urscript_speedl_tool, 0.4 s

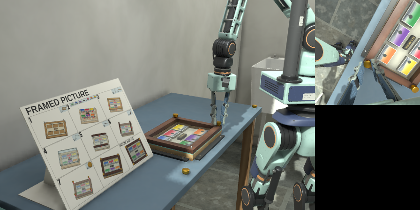R 251 447 1301, 0 100 0, -97 -1 -26, 23. Base. Camera 516, 1 29 96, 100 -2 0

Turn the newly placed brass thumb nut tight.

speedl(in_tool([-0.003, -0.001, 0.003, 0.00, -0.01, 2.05]), a=5)
rq_move(233)
set_base([0.000, 0.000, 0.000])
